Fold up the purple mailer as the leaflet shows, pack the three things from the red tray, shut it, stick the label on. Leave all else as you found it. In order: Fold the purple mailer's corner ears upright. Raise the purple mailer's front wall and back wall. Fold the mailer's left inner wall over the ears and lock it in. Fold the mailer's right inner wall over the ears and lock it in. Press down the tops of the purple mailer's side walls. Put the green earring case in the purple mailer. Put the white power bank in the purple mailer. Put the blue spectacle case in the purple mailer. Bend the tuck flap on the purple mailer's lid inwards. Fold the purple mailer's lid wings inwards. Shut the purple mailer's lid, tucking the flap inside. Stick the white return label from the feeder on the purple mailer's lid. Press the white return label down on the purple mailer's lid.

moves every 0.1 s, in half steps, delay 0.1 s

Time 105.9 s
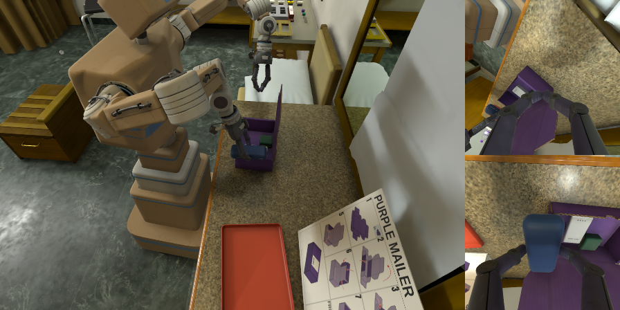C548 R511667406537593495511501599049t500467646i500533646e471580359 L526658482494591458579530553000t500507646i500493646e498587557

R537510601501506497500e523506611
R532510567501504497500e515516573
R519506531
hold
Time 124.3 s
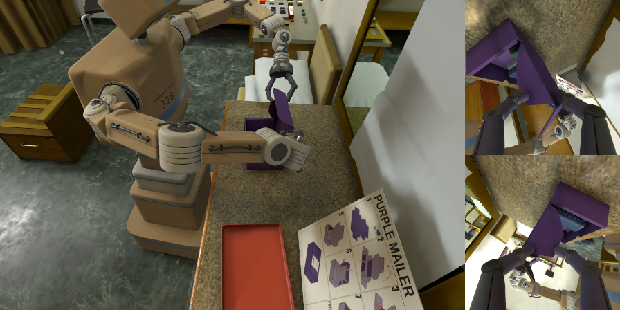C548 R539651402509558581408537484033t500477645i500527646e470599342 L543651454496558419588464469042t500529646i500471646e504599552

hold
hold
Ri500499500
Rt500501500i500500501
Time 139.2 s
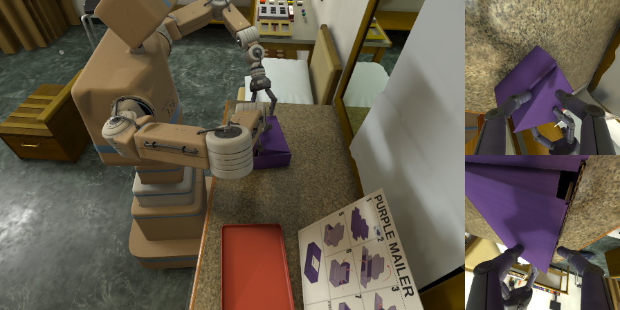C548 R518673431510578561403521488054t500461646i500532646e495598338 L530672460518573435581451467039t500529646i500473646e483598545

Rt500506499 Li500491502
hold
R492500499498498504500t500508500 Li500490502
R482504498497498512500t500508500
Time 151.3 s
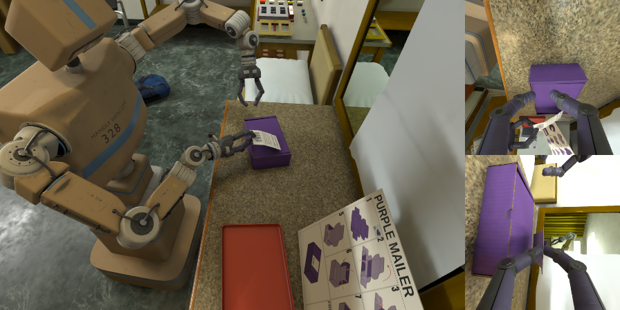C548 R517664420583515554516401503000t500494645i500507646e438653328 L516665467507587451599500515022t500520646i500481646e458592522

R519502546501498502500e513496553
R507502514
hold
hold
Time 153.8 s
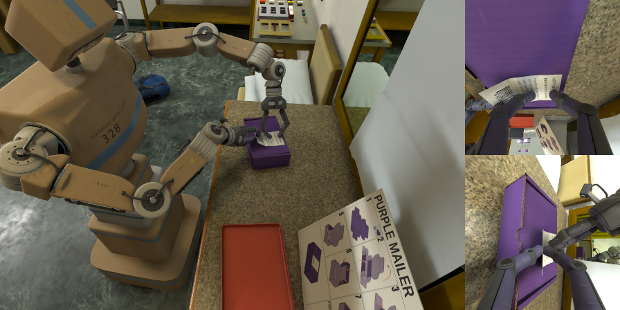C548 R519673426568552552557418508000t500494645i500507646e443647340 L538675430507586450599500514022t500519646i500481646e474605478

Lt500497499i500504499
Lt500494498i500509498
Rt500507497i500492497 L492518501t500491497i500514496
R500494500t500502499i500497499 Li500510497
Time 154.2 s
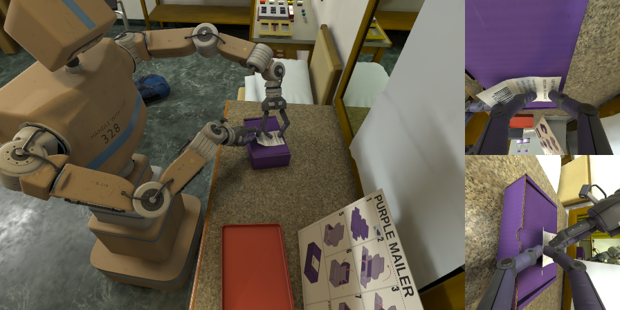C548 R519673426567552552557418508000t500494645i500507646e443647340 L539676430509586450599498514013t500516644i500487644e474605478

R502490499t500499500i500501500 Lt500505503i500492503
R503486501t500497500i500503500e507484502 Lt500508504
R503486501t500495500i500505500 Lt500510505
R502490499t500486500i500512500 Lt500510504i500493502
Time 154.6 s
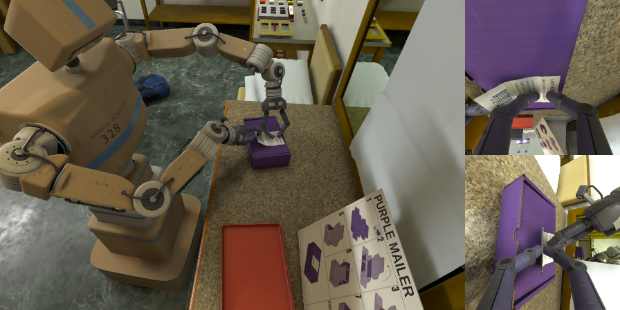C548 R520671426568552552557418508000t500492645i500509646e444644340 L538676430509586450599498514011t500515644i500487645e474605479

Rt500484500 Lt500510505i500492503
Rt500486500 Lt500511505i500491503
Rt500492500 L496498499500500500500t500512505i500490503
Lt500514505i500489503
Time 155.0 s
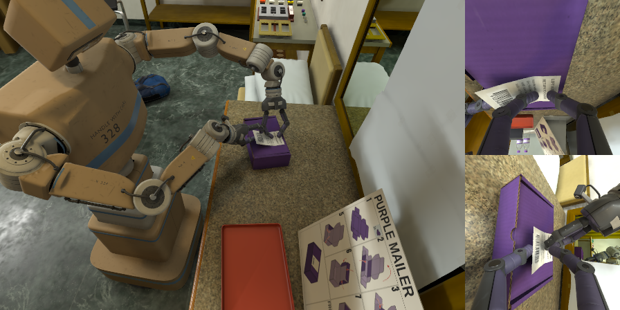C548 R521670426568552552557418508027t500475646i500519646e444644341 L538675430509586450599498514013t500515645i500485645e474605479

Rt500499500 Li500490503
Rt500502500
Rt500503500 Lt500507501i500495501
Rt500504500
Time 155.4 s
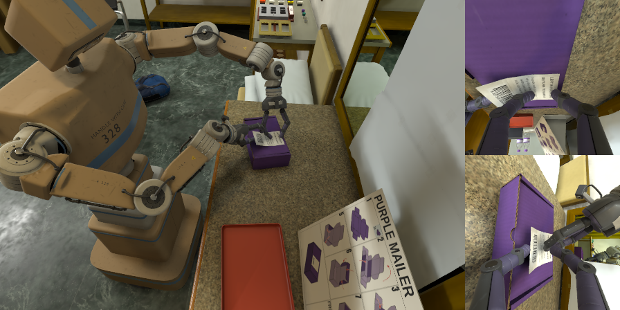C548 R521670426568552552557418508029t500474646i500520646e444644340 L539675430509586449599498514027t500523648i500479647e474605479

Rt500503500 Lt500504501
Rt500503500 Lt500502500i500497501
Rt500503500 Lt500500499
L491512503501500504500t500499499i500498500
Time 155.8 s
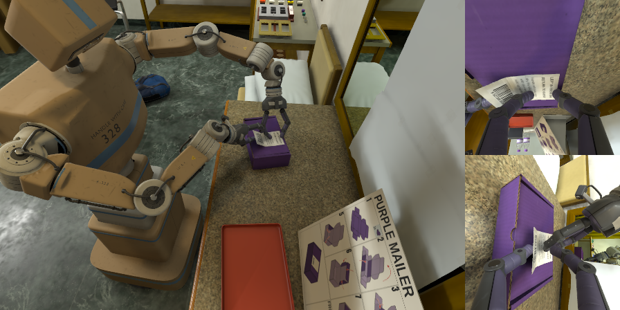C548 R521670426568552552557418508025t500478646i500520646e444644340 L539675430509586449599498514030t500525648i500478647e474605479

R495500498t500502500 L487518505t500498499i500499500
L487520505503500503500t500497500
Rt500502500 L488520507t500496500i500499501
Lt500494499i500499501
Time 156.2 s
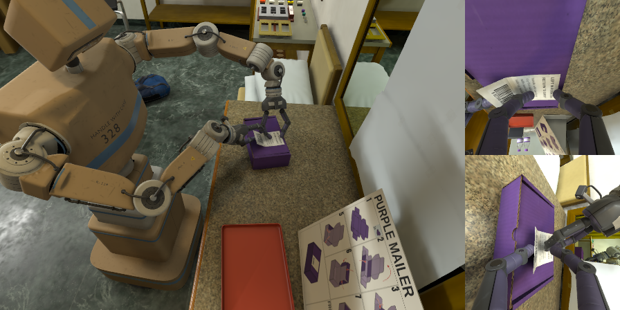C548 R520671426568552552557418508024t500479646i500520646e444645340 L539675430509586449599498514030t500526647i500479646e474605479

Lt500493499i500500501
Lt500492499
Lt500491499
R500496500 Li500501501
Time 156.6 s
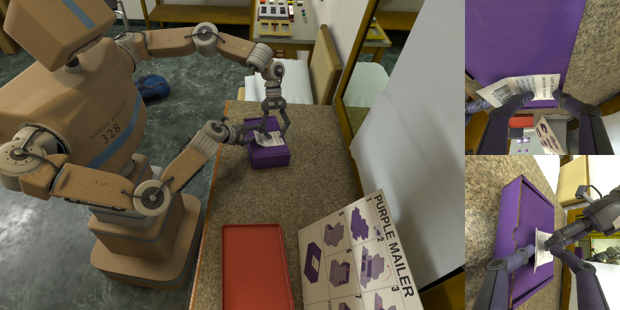C548 R520671426567552553557418508023t500480646i500520646e444645340 L539675430509586449599498514029t500524647i500479646e474605479

Rt500500499 Lt500490498
Lt500490498i500502501
R498498501t500499499 Lt500489497
Rt500499500 Lt500488497i500503501
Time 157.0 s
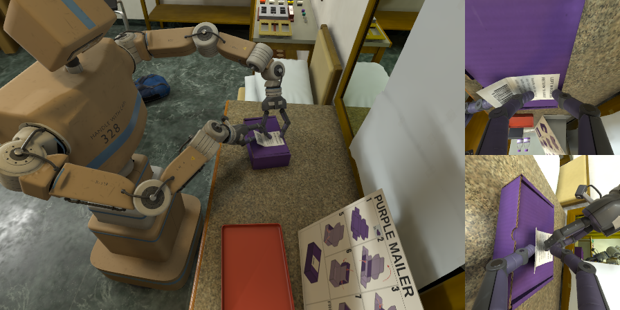C548 R520671426568552552557418508023t500480646i500520646e444644340 L539675430509586449599498514029t500524647i500479647e474605479

Lt500487497
R494496500 Lt500486496
R489496500 Li500504500
R482494498t500501500 Lt500485495
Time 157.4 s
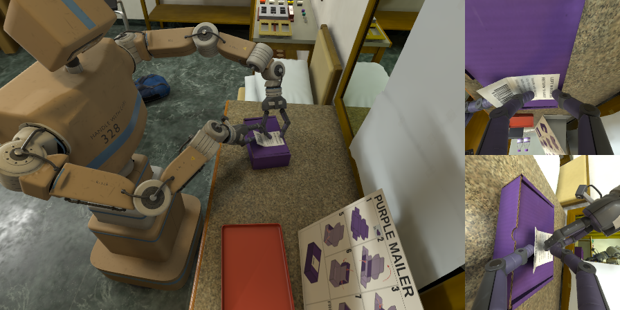C548 R520671426568552552557418508024t500478646i500520646e444645340 L539675430509586449599498514029t500524647i500479647e474605479

R473492497 Lt500484495i500505500
R466492495
R460492495 Lt500483495i500505500
R463492497 Lt500482494i500505500
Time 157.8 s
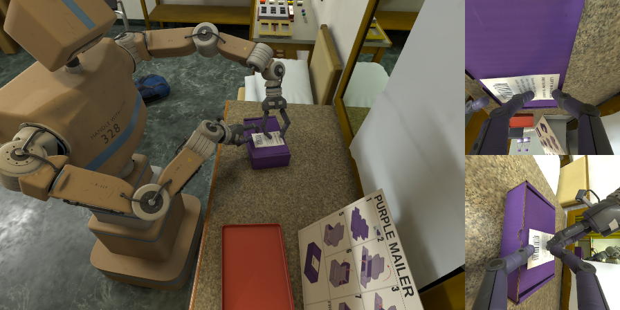C548 R514670425568552552557418508024t500479646i500520646e442647337 L539675430509586449599498514027t500523647i500480647e474605479

R478492497 Lt500482494
Lt500482494i500503500
hold
Lt500481493i500502500
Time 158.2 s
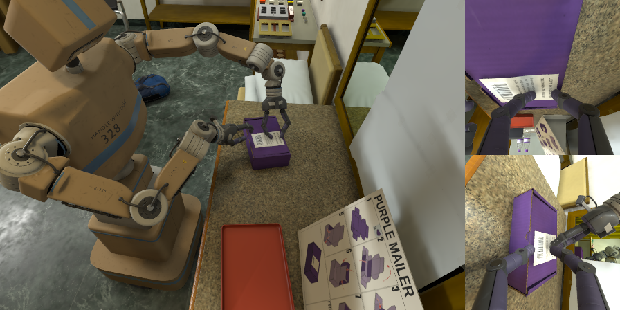C548 R511669424568552552557418508024t500479646i500520646e442648336 L539675430509586449599497514024t500522647i500482647e474605479

Lt500481493
Lt500481493
R499498503 Li500501500
hold
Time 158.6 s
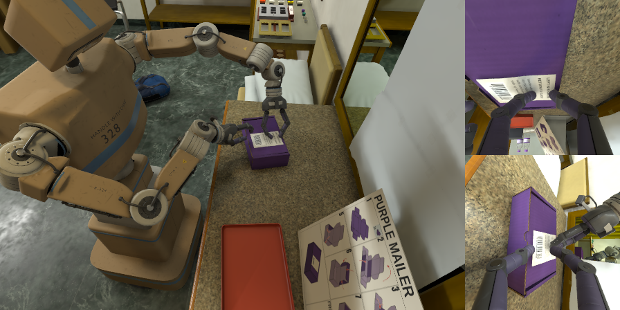C548 R511669424567552552557418508024t500479646i500520646e442648336 L539675430509586449599498514021t500519646i500482646e474605479

Li500501500
Li500501500
hold
R499498496500498500500t500495500i500505500 L484516504
R506492470507488495500t500489500i500511500 L484502504t500485495
R514486438515476488500 L483488500
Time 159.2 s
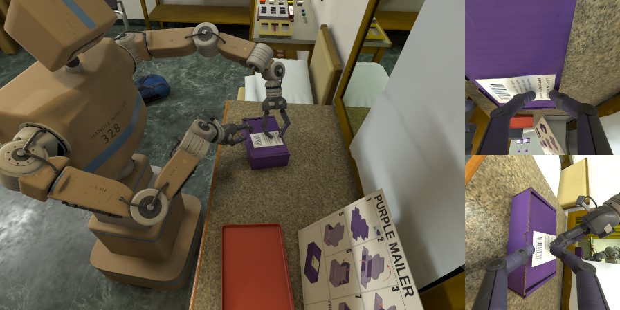C548 R511669424567551554556418508029t500476646i500522646e441649333 L538675431508586450599498514021t500517645i500480646e474605479

R517482417518470485500e475502403 L466486472t500489496i500504500
R517480411520468484500e474494411 L447492447501498502500t500496498i500502500
R516480414520466484500 L453504458t500505501i500499500
R518482415520466484500 L477514483500500500500t500512504
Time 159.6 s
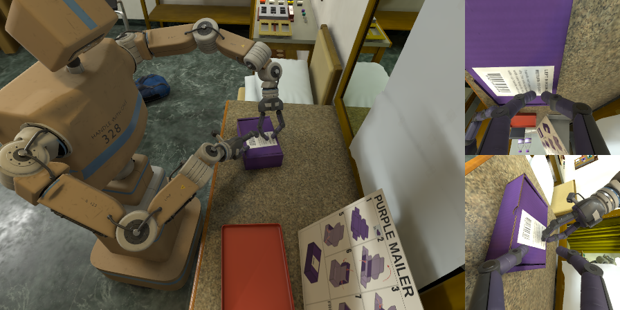C548 R515665408558537573546412508045t500468646i500531646e436648315 L532674424507587450599500515007t500506641i500482647e474602483

R519484419520468484500 L493514498t500512504
R519482423518470485500 Lt500508503
R510486450514478491500 L498496507t500507502
R501492480 L497488514t500507503
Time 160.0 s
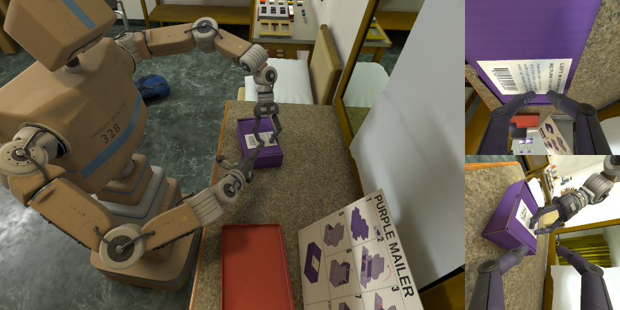C548 R519662391544521587535406506045t500468646i500531646e435644309 L530675423507586450599500514017t500515644i500482646e474602483

L492486548t500507502
R495496504 L484490578t500502501
L485504565t500499499
L493514528
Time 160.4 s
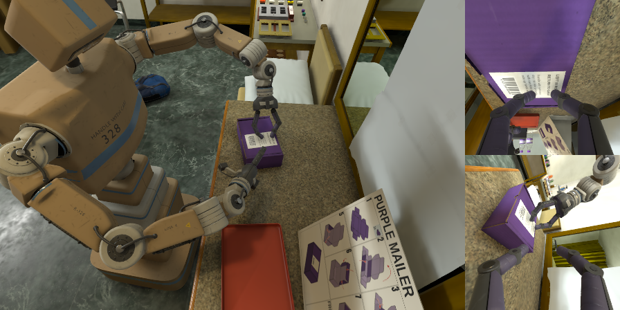C548 R519662390541520589534406505045t500468646i500531646e435644309 L529674434508586450599500515024t500522647i500481647e472601494

L497514503
hold
Lt500500501
hold
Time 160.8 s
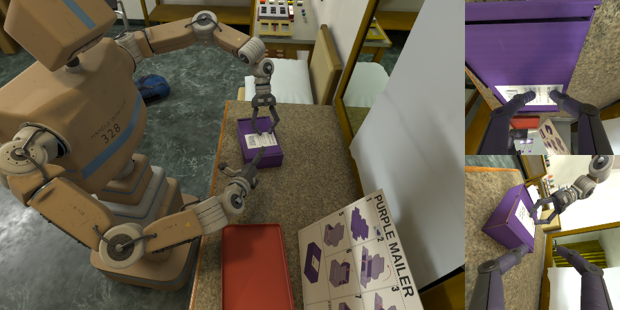C548 R519662390541520589534406505045t500468646i500531646e436644309 L529675435508586450599499514022t500519645i500481647e472601495

L495506498t500507501i500494500
L495498498t500521501i500482500
L495488498t500534500i500475500
L497486492t500534499
L498490484t500514499
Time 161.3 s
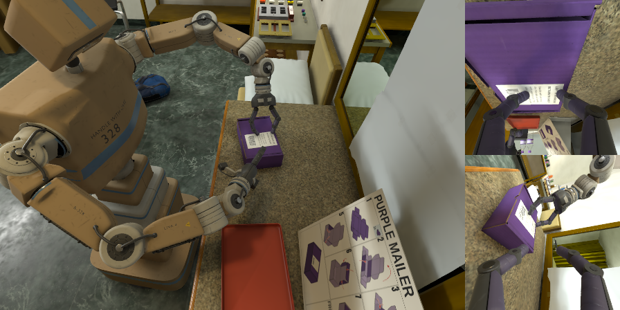C548 R519662391541520589534406505045t500468646i500531646e436644309 L529674435507587450599500514067t500545646i500462647e472600494

L501494472t500497500
L502498463t500492501
L501498457t500494501
L502500453t500497500
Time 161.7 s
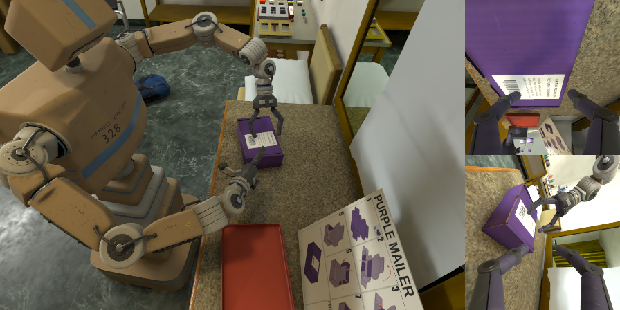C548 R519662390541520589534406505045t500468646i500531646e436644309 L530674429507587451599500514076t500548646i500455647e473601487

L500508466
L500516487
L498512501
hold
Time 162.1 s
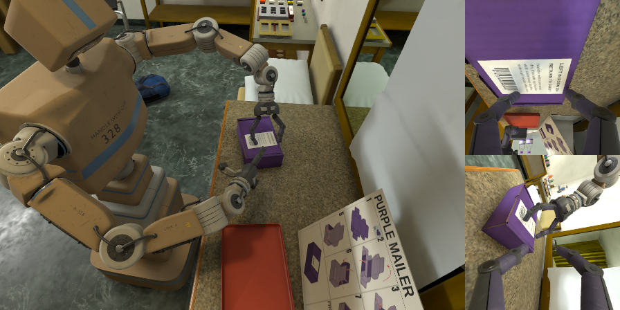C548 R519662390541520589534406505045t500468646i500531646e436644309 L531676423507587450599500514075t500546646i500455646e474603483

L496494506
L494484513
L491484546
L485492578
